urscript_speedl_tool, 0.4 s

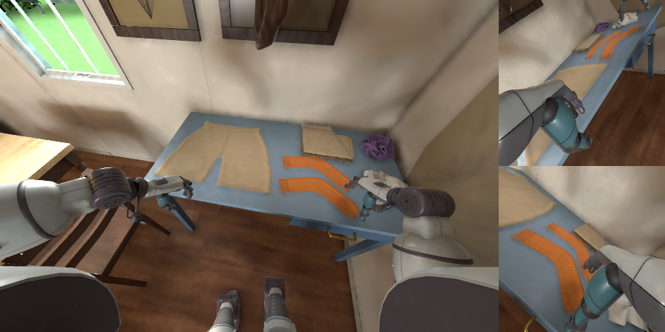R 438 629 309, 0 100 0, 0 0 100, 119, tips 21 -14 152, 30 130 154, 6 130 155. L -273 599 295, -1 100 0, -65 -1 -76, 48, tips 22 -24 153, 29 -92 155, 6 -92 155. Base. Head 0 52. Camera 1542, 0 79 61, 100 0 0

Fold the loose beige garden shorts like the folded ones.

speedl(in_tool([0.000, 0.000, 0.000, 0.00, 0.00, 0.00]), a=5) # right
rq_move(0) # right
set_thumb([0.000, 0.000, 0.000]) # right
set_index([0.000, 0.000, 0.000]) # right
set_middle([0.000, 0.000, 0.000]) # right
speedl(in_tool([0.000, 0.000, 0.000, 0.00, 0.00, 0.00]), a=5) # left
rq_move(151) # left
set_thumb([0.000, 0.000, 0.000]) # left
set_index([0.000, 0.000, 0.000]) # left
set_middle([0.000, 0.000, 0.000]) # left
set_base([0.198, 0.169, 0.013])
set_head([0.00, 0.00])
